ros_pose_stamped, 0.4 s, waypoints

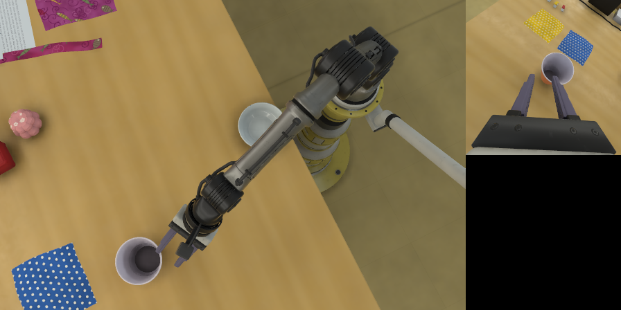R 599 206 166, 61 21 -76, 47 -87 14, 36. Camera 475 240 1125, -9 -17 -98, -90 43 0
pose: {position: {x: 0.5986, y: 0.2061, z: 0.1660}, orientation: {x: -0.904, y: -0.255, z: -0.343, w: 0.017}}
gripper: {position: 0.0364}

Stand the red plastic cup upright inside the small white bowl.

pose: {position: {x: 0.6288, y: 0.2182, z: 0.1329}, orientation: {x: -0.904, y: -0.255, z: -0.344, w: 0.019}}
